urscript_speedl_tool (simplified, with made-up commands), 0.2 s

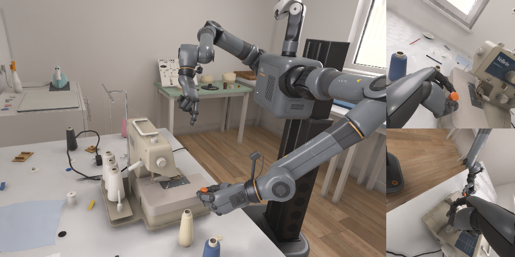R -25 312 910, -42 91 6, 53 30 -80, 0, tips 35 77 95, 30 110 121, 6 40 65, -13 38 60. L 63 463 614, -55 45 71, 71 -20 68, 7, tips 17 -29 123, 25 -60 125, 6 -45 64, -14 -42 56. Base. Camera 1312, 2 38 92, 100 -6 0

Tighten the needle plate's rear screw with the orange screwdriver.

right: speedl(in_tool([0.000, 0.000, 0.000, 0.00, 0.00, 0.00]), a=5)
right: rq_move(255)
right: set_thumb([0.000, 0.000, 0.000])
right: set_index([0.000, 0.000, 0.000])
right: set_middle([0.000, 0.000, 0.000])
right: set_ring([0.000, 0.000, 0.000])
left: speedl(in_tool([0.000, 0.000, 0.000, 0.00, 0.00, 0.00]), a=5)
left: rq_move(255)
left: set_thumb([0.000, 0.000, 0.000])
left: set_index([0.000, 0.000, 0.000])
left: set_middle([0.000, 0.000, 0.000])
left: set_ring([0.000, 0.000, 0.000])
set_base([0.000, 0.000, 0.00])
